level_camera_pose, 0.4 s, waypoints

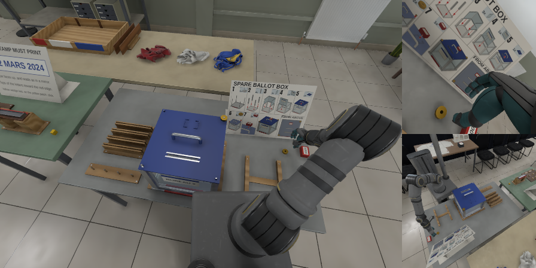R 455 702 429, -1 100 0, 18 0 98, 44, tips 12 11 104, 18 68 105, 4 68 105. Base. Head 0 56. Camera 819, 0 83 56, 100 0 0
R614675357499600500518500598044t500500500i500500500m500500500 B500500500 E500500

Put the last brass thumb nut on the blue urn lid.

R614701358500600500517500599044
